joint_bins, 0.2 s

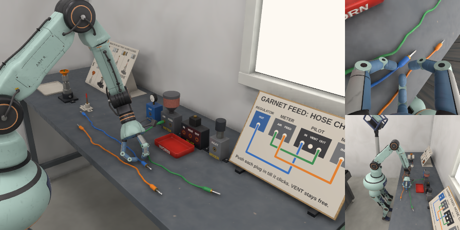R joints -5 35 120 116 -40 31, 403 -106 870, 2 -57 -82, -85 -45 29, 27, tips 0 -22 133, 19 11 133, -18 10 133. Torso joints 291. Base. Camera -89 -1036 1533, 51 75 -42, 83 -56 0

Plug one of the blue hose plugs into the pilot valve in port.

128 131 128 125 129 132 49 128 128 128 128 128 128 128 128 128 128 128 128 128
